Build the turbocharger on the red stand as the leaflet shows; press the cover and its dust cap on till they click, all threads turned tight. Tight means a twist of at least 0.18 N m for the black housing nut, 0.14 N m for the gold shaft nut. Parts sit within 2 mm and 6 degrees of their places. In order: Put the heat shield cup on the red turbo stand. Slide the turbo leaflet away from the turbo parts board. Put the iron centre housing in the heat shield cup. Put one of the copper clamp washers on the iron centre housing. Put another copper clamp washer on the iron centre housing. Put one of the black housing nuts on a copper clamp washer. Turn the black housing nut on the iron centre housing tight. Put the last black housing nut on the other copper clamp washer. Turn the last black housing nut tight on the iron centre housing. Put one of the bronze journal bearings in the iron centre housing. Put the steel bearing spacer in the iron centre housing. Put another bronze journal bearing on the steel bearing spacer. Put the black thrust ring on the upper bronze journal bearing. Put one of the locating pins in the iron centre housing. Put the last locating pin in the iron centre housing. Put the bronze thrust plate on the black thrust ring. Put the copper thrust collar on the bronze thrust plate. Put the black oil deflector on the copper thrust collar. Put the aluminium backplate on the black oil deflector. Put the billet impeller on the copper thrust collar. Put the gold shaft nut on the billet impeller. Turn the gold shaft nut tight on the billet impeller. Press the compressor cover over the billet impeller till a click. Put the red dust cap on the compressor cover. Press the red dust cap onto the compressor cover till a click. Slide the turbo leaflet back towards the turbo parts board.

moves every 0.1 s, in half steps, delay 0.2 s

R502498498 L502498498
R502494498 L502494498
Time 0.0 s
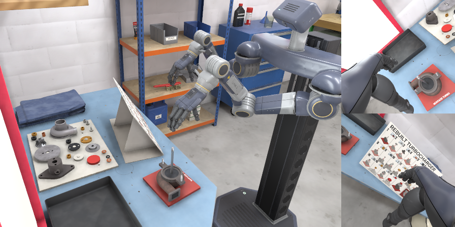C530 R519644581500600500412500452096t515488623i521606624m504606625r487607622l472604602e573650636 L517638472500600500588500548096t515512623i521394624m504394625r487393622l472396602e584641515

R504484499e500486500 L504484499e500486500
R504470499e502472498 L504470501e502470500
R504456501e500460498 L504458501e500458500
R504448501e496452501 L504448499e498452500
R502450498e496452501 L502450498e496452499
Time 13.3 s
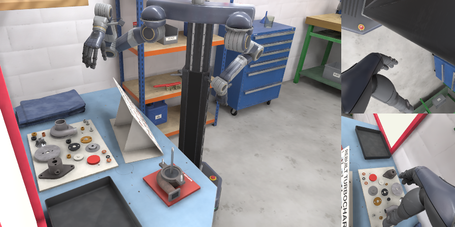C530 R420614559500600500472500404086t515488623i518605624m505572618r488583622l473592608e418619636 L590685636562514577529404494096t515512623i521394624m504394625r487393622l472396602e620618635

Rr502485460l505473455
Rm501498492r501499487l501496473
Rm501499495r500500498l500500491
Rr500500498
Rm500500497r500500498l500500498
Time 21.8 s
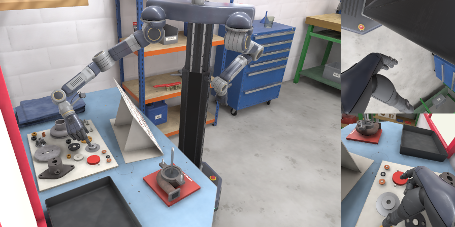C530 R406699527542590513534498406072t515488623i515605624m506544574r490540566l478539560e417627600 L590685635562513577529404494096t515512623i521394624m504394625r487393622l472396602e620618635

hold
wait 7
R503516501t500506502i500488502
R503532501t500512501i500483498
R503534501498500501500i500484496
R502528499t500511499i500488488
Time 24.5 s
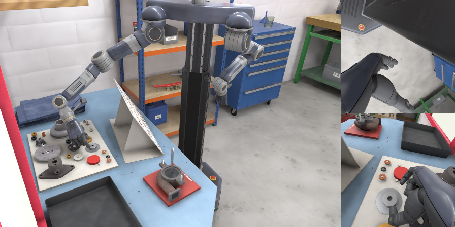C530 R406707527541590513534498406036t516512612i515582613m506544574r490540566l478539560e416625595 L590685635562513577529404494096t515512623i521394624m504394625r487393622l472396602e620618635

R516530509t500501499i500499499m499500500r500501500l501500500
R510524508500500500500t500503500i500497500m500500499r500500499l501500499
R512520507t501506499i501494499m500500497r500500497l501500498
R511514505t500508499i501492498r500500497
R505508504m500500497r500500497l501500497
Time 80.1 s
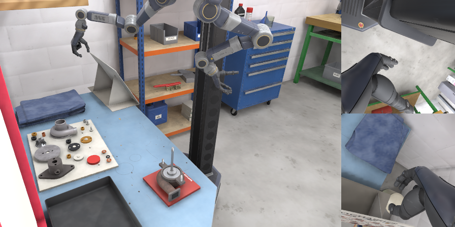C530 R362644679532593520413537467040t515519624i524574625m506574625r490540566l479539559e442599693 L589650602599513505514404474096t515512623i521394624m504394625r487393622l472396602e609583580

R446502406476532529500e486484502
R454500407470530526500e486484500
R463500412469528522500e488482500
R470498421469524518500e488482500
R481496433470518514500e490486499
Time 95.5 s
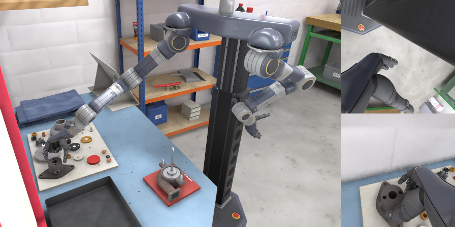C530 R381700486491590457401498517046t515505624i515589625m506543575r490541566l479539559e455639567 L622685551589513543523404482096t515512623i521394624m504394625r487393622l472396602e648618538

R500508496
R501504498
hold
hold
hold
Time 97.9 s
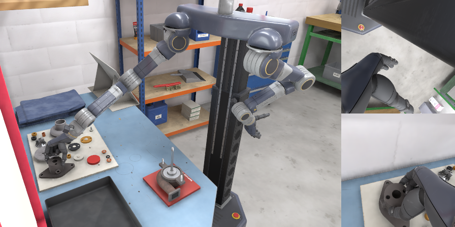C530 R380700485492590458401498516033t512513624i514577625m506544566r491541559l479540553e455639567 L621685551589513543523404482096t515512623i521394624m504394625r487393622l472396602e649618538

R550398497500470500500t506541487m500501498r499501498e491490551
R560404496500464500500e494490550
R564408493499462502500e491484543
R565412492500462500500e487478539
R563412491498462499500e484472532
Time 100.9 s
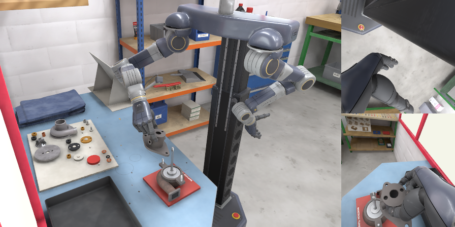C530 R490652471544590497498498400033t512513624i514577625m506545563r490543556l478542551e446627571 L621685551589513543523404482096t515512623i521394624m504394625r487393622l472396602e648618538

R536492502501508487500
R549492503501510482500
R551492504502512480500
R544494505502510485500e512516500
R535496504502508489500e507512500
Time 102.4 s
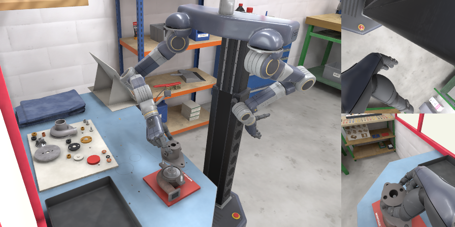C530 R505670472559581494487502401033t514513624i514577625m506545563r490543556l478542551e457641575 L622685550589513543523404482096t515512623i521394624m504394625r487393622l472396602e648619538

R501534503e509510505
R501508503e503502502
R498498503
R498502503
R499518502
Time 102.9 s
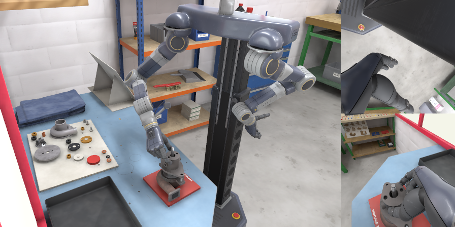C530 R505680472559581494487502401033t513513624i514577625m506545563r490543556l478542551e460644577 L622685551589513543523404482096t515512623i521394624m504394625r487393622l472396602e648618538

R500530500
R501522503
R499506502
hold
hold
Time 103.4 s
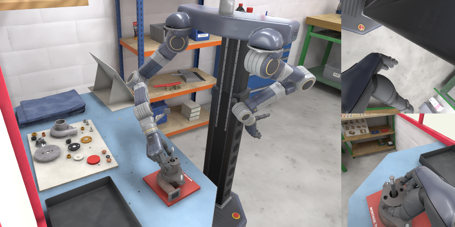C530 R505687472559581494487502401033t513513624i514577625m506545563r490543556l478542551e462646578 L622685550589513543523404482096t515512623i521394624m504394625r487393622l472396602e648619538

hold
R502498501t503522497i503479496
Rt500501500i500500501
Rt500499500i500502500
Rt501498500i500503500
Rt501497499i500503499
Rt502493500i501507500m500499503r500499502l500499501
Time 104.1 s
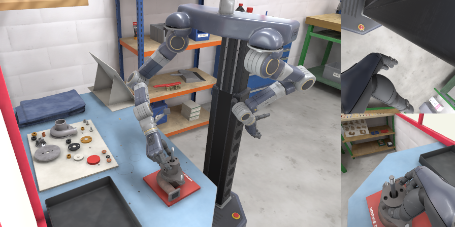C530 R505686471559581493486501401037t512510624i514580626m506545563r490543556l478542551e462646578 L622685551589514543523404482096t515512623i521394624m504394625r487393622l472396602e648619538

Rt502489500i500511500m500500506r500499504l501498505
Rt502494500i501508500m500499507l500499503
Rt501499500m500500506r500499506l501499505
Rt501502500m500500505l501499504
R501486503r500499505
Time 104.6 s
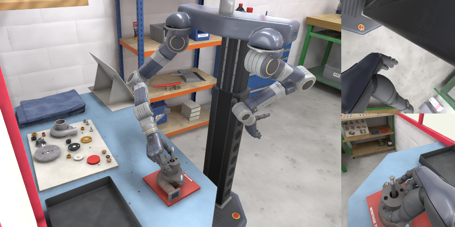C530 R505686472559581493487502401051t515501624i515590625m506544570r490541561l478540555e462646577 L622685551589514543523404482096t515512623i521394624m504394625r487393622l472396602e648619538

R501462503m500500502r500500502l500499502e484488495
R500434500t500501500r500500502e475480492
R502410501m500500501l500500501e471474486
R492404507e470468492
R473412519
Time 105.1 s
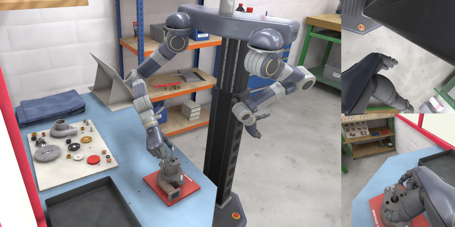C530 R505673472559581493486502401049t515503624i515590625m506544574r490540566l478539559e457642576 L622685551589514543523404482096t515512623i521394624m504394625r487393622l472396602e648619538

R459432527
R459456527
R470476520
R488490509
hold
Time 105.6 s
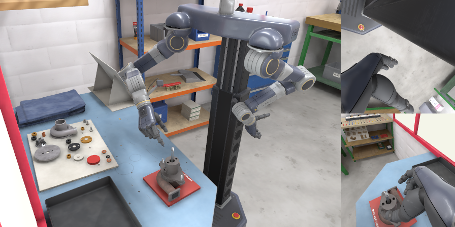C530 R496657477559581493486502401049t515503624i515590625m506544574r490541566l478539559e452635581 L622685551589513543523404482096t515512623i521394624m504394625r487393622l472396602e648619538

hold
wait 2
Ri500501500
Rt500497500i500504500
Rt500491500i500510500
Rt500487500i500513499
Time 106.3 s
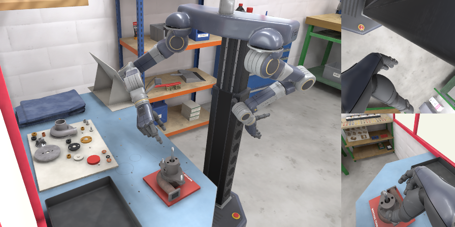C530 R496657478559581494487502401050t515503624i515592625m506544574r490541566l478539559e452635581 L622685551589514543523404482096t515512623i521394624m504394625r487393622l472396602e648619538

Rt500488499i500510498
hold
hold
hold
hold
hold
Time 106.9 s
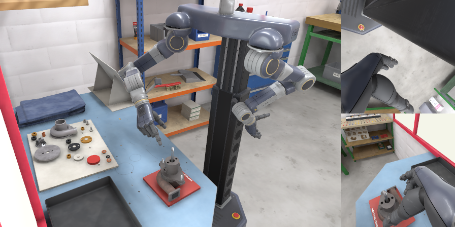C530 R496657477559581494487502401070t515488623i515602625m506544574r490541566l478539559e452635581 L622685551589514543523404482096t515512623i521394624m504394625r487393622l472396602e648619538

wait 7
R474518517500498504500t500508502i500497501
R445536535499496509500t500515501i500488500e506498545
R430544545498494511500t500515500
R424548546498492511500t500511496i500491497
R424550546500492512500t500509491i500490486
R425548544499494513500t501511484i501488483
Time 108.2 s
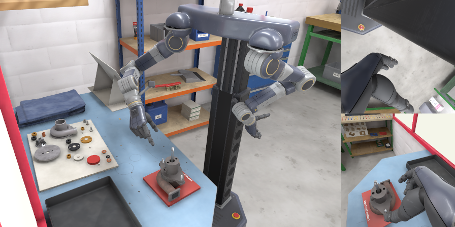C530 R483665485554584495490500401049t515503624i515590625m506544574r490541566l479539559e455636592 L622685551589514543523404482096t515512623i521394624m504394625r487393622l472396602e648619538

R425548544497494512500t501509486i501490486e515498534
R425550544497494512500t501509492i501494496
R424550546499494513500t499505499i500496499m500500499r500500499l500500499
R427548545500492512500t500501498i501497499m500499500r500499500l501500500
R425548544499492513500t500501499m500499500
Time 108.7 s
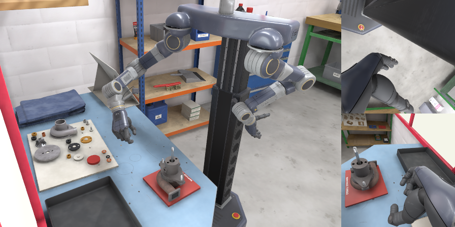C530 R461679498544590496496498400027t516517608i516575609m506544574r490541566l478539559e460637600 L622685551589513543523404482096t515512623i521394624m504394625r487393622l472396602e648619538

R425550544499494513500r500500501l500500501e500498507
R424550546499494513500t500503499i500496499r500501500e496496502
R424548546499494513500t501510497i501489496m500500498r500500498l500500498e496498495
R425548544497494512500t500502499i500498500m500501500r500500499l501500500e494500490
R428548544498492511500i499504501r500500501e490500485
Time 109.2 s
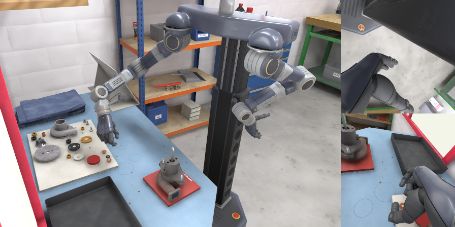C530 R439693511534594498503497400022t516520606i517571607m506543574r490540566l478539560e460637601 L622685551589514543523404482096t515512623i521394624m504394625r487393622l472396602e648618538

R437542540500494512500t500496501r500500501l500500501e488498484
R450534531498496511500
R472518516
hold
hold
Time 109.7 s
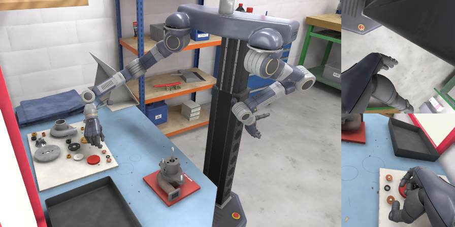C530 R422705521525597497508495400022t516522606i517573607m506544574r490540566l479539560e458637597 L622685551589513543523404482096t515512623i521394624m504394625r487393622l472396602e648619538

hold
hold
hold
R505516499502498501500t500501500i500499500
R511532497t501505499i501495499m500500498r500500498l500500499
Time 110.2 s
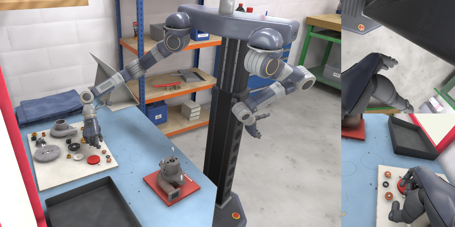C530 R422705521525597498508495400022t517521606i517573607m506544574r490540566l479539560e458636597 L622685551589514543523404482096t515512623i521394624m504394625r487393622l472396602e648619538

R512534495t500502500i500498500m500499500r499500500l501500500
R510528494t501506499i501495499m500500498r500500498l500500498
R509522496t500498501i500502501m500500501r500500501l500500501
R508516498t500498501
R504510500
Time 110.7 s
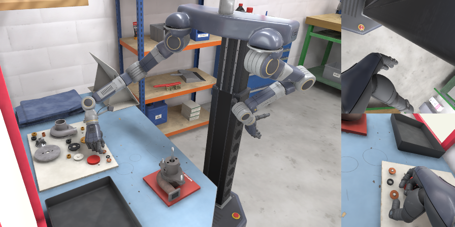C530 R424713520525597498509496400015t517526605i517568607m506544573r490540565l478539558e460640594 L622685551589514543523404482096t515512623i521394624m504394625r487393622l472396602e648619538

R503506499
hold
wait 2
Rt500505500i500495500
hold
Ri500495500
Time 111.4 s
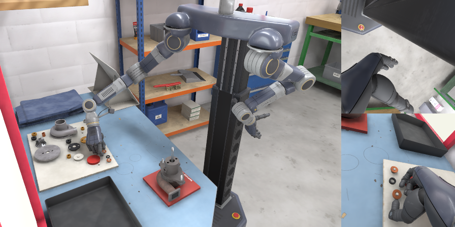C530 R425715520525597498509496400019t517523607i517571608m506544574r490540566l478539560e460640593 L622685551589513543523404482096t515512623i521394624m504394625r487393622l472396602e648619538

Ri501495500
Ri501495500
Rt501501500i501495500
Rt500503500i500495500
Rt500504500i500495500
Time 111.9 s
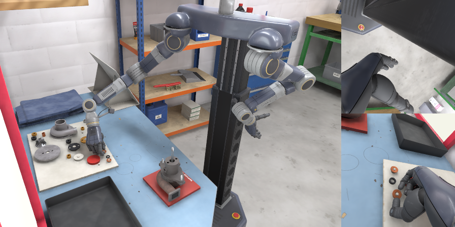C530 R425715520525597498509496400010t517528607i518563608m506544574r490540566l478539560e460640593 L622685551589514543523404482096t515512623i521394624m504394625r487393622l472396602e648619538

Rt500502500i500499500
R502500501t500502498i500497498m500500499r500500499l501500499
Rt500503498i501496497m500500497r500500497l501500497
hold
Rm500500497r500500497l501500497
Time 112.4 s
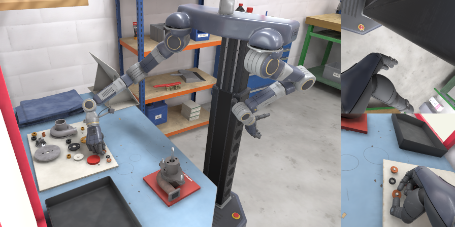C530 R425715520524597498509496400008t517530607i518561608m506544573r490540566l479539559e460640594 L622685551589514543523404482096t515512623i521394624m504394625r487393622l472396602e648619538

R503496499m500500497r500500497l501500497
R503492499m500500497
R502490501m500500497r500500497l500500498
R502488501
R500486500m500500497r500501498l500501498
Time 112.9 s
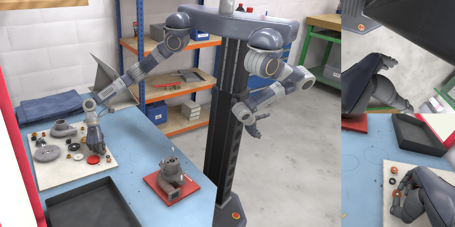C530 R425714520525597498509496400008t518530607i518562608m506544568r490540561l479539555e460640594 L622685551589513543523404482096t515512623i521394624m504394625r487393622l472396602e648619538

R507472495e494488515
R519448491
R542444480500502500500m500501499r499501499l500501499
R570462467501504498500
R587478458501506498500e524512519
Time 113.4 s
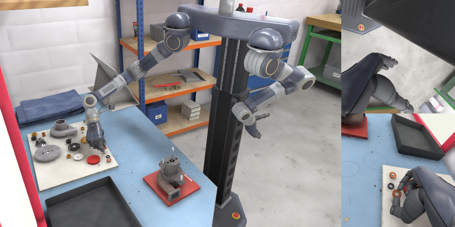C530 R427706518524597498509496400008t518530607i518562608m506544565r490541559l479540553e461638600 L621685551589513543523404482096t515512623i521394624m504394625r487393622l472396602e648619538

R592482454500504500500r500501499e521510515
R590482453500504500500e518510508
R589482455500506500500e515512502
R588482456e513514498
R591482456498504499500e512516491
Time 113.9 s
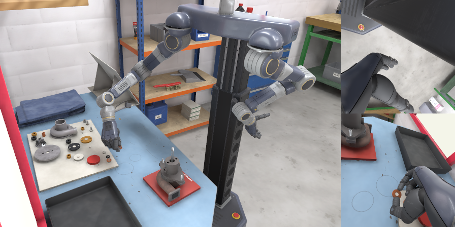C530 R451699506524597498504497400008t518530607i518562608m506545564r490542557l478541552e466641603 L622685551589513543523404482096t515512623i521394624m504394625r487393622l472396602e648619538

R591482456498506499500
R589482455500506500500
R589482455500504500500
R589484455500504500500
R582484460500506500500
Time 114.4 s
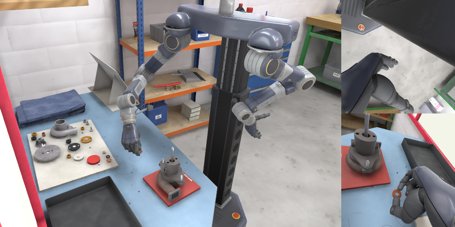C530 R476695494524597496499496400008t518530607i518562608m506545564r490542557l478541552e470647598 L622685551589514543523404482096t515512623i521394624m504394625r487393622l472396602e648619538

R568486468
R545492478500502500500
R519496491
hold
hold
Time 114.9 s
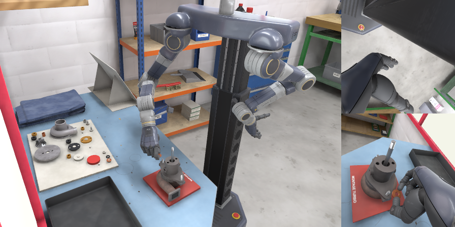C530 R493691485524597496496497400008t518530607i518562608m506545564r490542557l478541552e475653590 L622685551589514543523404482096t515512623i521394624m504394625r487393622l472396602e648619538

R499500502
R506502501
R517506498503500499500
R520510498
R512510500
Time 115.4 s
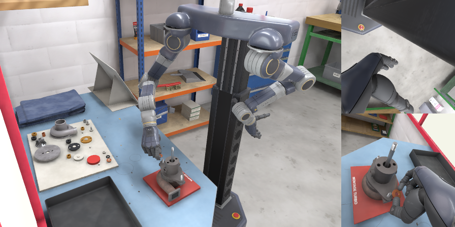C530 R494692485524597496496497400008t518530607i518562608m506545564r490542557l478541552e476653590 L622685551589514543523404482096t515512623i521394624m504394625r487393622l472396602e648619538

R503510499
R500508500
R502508501
R500508500
R500512500
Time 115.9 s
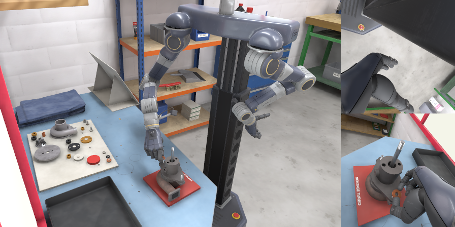C530 R496694485525597497496498400008t518530607i518562608m506545564r490542557l478541552e477654589 L622685551589514543523404482096t515512623i521394624m504394625r487393622l472396602e648619538

R500516500
R499516502
R501512503
R500506500
R500502500
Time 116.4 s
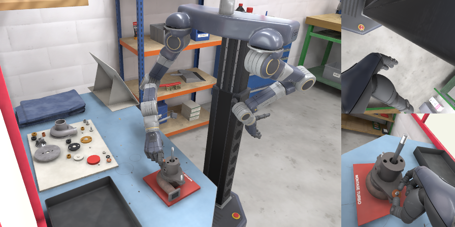C530 R496698485525597497496498400008t518530607i518562608m506545564r490542557l478541552e477654590 L622685551589514543523404482096t515512623i521394624m504394625r487393622l472396602e648619538

hold
hold
Rt499501499i501496498
Rt500500499i500499499
Rt500499500i500501500
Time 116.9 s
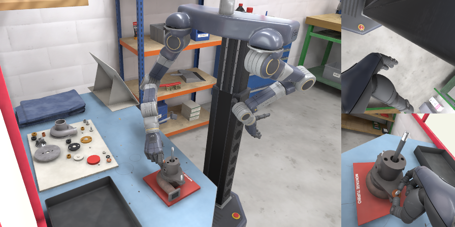C530 R496699485525597497496498400008t518530607i518562608m506545564r490542557l478541552e477654590 L622685551589514543523404482096t515512623i521394624m504394625r487393622l472396602e648619538

Rt500498500i500502500
Rt500496501i500504500
Rt499491500i499510500m500499503r500500502l500499502
Rt499493500m500499506
Rm500499507r500499506l500499505
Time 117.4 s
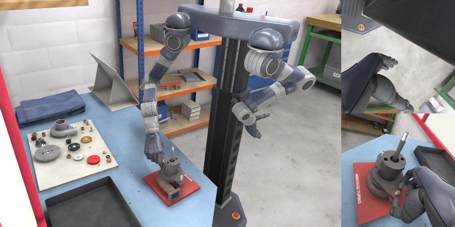C530 R496699485525597497496498400015t518525607i518566608m506544565r490542558l478541552e477654590 L622685551589514543523404482096t515512623i521394624m504394625r487393622l472396602e648619538

Rm500500506
Rm500500504r500500504l501499504
R500494500t500500499r500500502
R500472500r500500502
R494454503501502503500l500500501
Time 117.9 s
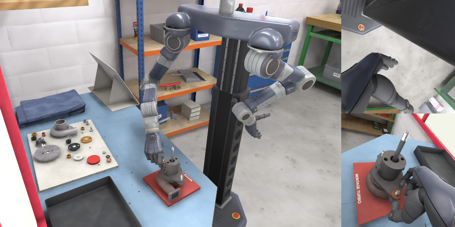C530 R496698485525597497496498400022t517521607i517572608m506543574r490541564l479539558e477654590 L622685551589514543523404482096t515512623i521394624m504394625r487393622l472396602e648619538

R465464512502510508500r500499501
R433486523504518514500r500499501l500500501
R413508530506522517500
R406520531505522519500
R403526531506524522500
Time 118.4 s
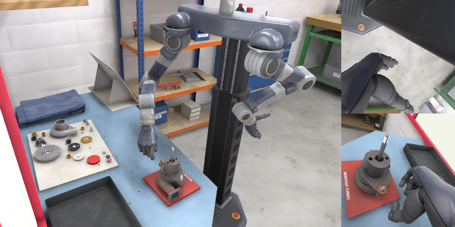C530 R483692489515599497485499401022t517521606i517572608m506543574r490540566l479539560e476652593 L622685551589514543523404482096t515512623i521394624m504394625r487393622l472396602e648619538

R405526532506524522500
R406526531506524522500
R404526530506524522500
R404526530505524519500
R407526529505524519500
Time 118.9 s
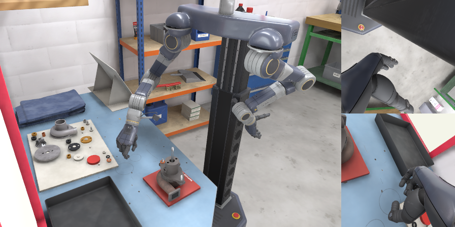C530 R455700498494600501462499407022t517521606i517572608m506543574r490540566l479539560e478651599 L622685551589514543523404482096t515512623i521394624m504394625r487393622l472396602e648619538

R419522527505520519500
R439516522504516516500
R466508510
R492502502
R500500500
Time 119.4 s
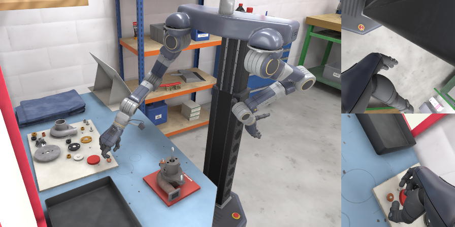C530 R435705504482598507448496415022t517521606i517572608m506543574r490540566l479539560e480653598 L622685551589514543523404482096t515512623i521394624m504394625r487393622l472396602e648619538

hold
R500502500i500499499
R498514499t500503500i500496499r500500499l500500499
R497528501499502502500t500501500i500499499r500501500l501500500
R496532502t500503500i500497499r500500499l500500499
R495528501t500500501i500501500r500500501l500500501
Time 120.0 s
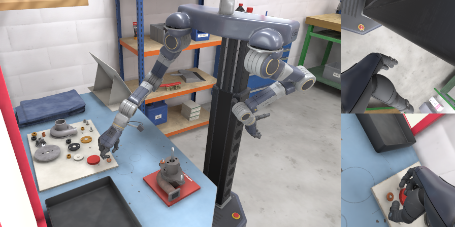C530 R434708504481598507448496415019t517523606i517570607m506543574r490540565l479539559e481653597 L622685551589514543523404482096t515512623i521394624m504394625r487393622l472396602e648619538

R496522500
R497516501t500499500
R499510502
R499506502
hold
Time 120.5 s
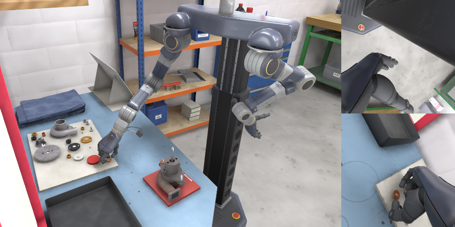C530 R433714504481598507447496415019t517523606i517571607m506543574r490540566l478539560e482654596 L622685551589514543523404482096t515512623i521394624m504394625r487393622l472396602e648619538

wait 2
Rt500505500i500496500
hold
Ri500495500
Ri500496500
Rt500501500i500496500
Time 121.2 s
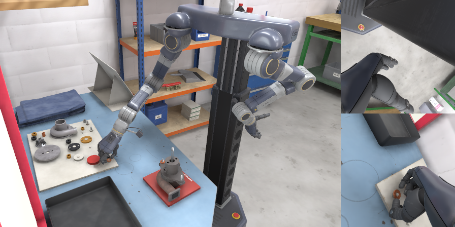C530 R433715504481598507447495415013t517527606i517567607m506543574r490540566l478539560e482654596 L622685551589514543523404482096t515512623i521394624m504394625r487393622l472396602e648619538

Rt501502500i501495500
Rt501503500i501495500
Rt500503500i500495500
Rt500501500i499500500
Rt500501499i500498499r500500499l501500499
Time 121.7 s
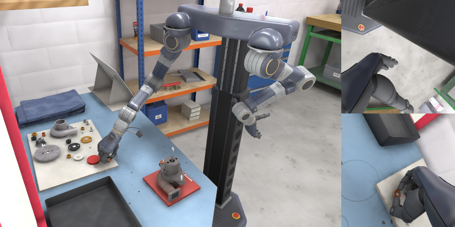C530 R433715504481598507447495415008t518529607i518562608m506543574r490540566l478539560e482654596 L622685551589514543523404482096t515512623i521394624m504394625r487393622l472396602e648619538

Rt501503498i501496498m500500497r500500497l501500497
Rt500503498
Rt500504499i501495498m500500497r500500497l501500497
R503496499m500500497r500500497l501500497
R503492499t500503498m500500497r500500497
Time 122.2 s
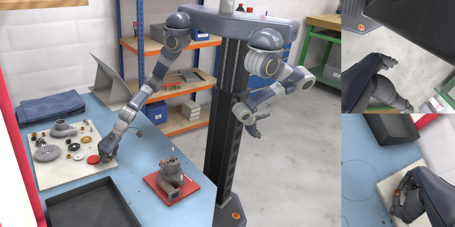C530 R433715504481598507447495415008t518530607i518562608m506543571r490540563l479539557e482654596 L622685551589514543523404482096t515512623i521394624m504394625r487393622l472396602e648619538

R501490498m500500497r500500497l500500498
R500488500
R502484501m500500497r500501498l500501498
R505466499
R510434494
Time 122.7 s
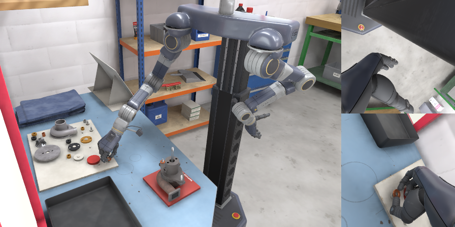C530 R433712504481598507447495415007t518530607i518562608m506544567r490540560l479539554e482654597 L622685551589514543523404482096t515512623i521394624m504394625r487393622l472396602e648619538

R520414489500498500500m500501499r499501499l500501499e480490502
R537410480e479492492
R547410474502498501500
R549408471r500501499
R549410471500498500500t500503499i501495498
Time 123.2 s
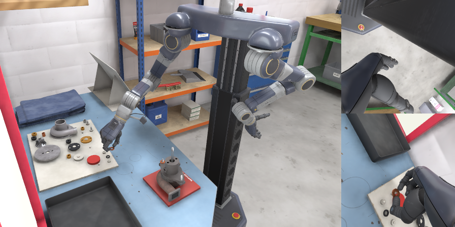C530 R441690500480598507449495414006t518531606i518560608m506544565r490541558l479541552e478652596 L622685551589513543523404482096t515512623i521394624m504394625r487393622l472396602e648619538

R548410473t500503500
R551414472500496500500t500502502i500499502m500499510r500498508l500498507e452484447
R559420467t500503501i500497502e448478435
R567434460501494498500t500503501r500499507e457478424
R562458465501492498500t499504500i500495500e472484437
